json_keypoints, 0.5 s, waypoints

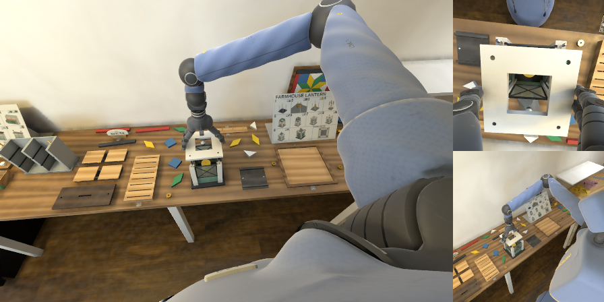R 734 -181 221, 0 -1 -100, 28 96 -1, 152, tips 0 -96 174, 15 95 176, -15 95 175. Base. Camera 129 -37 903, 58 -26 -77, -40 -91 0
{"arm": {"points": [734.2, -180.2, 340.7, 709.5, -263.9, 221.5, 758.4, -98.7, 219.8], "thumb": [0.0, -95.8, 174.3], "index": [15.2, 94.6, 176.1], "middle": [-15.2, 94.6, 175.4]}, "base": [0.0, 0.0, 0.000]}

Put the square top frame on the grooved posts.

{"arm": {"points": [712.0, -173.4, 337.0, 686.8, -256.9, 217.7, 734.2, -91.2, 216.3], "thumb": [0.0, -73.8, 182.3], "index": [15.2, 77.7, 182.3], "middle": [-15.2, 80.0, 181.0]}, "base": [0.0, 0.0, -0.001]}
